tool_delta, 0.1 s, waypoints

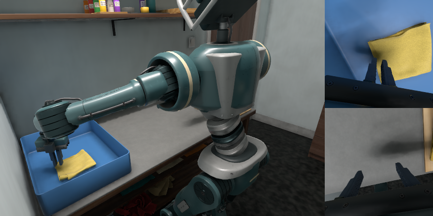R 158 408 1040, -4 100 6, 78 -1 62, 79. L -461 523 670, -1 100 -2, 98 1 17, 12. Base. Camera 570, -1 40 92, 100 4 0

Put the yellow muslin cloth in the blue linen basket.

R500499500 L506500497499500526503 B500500500
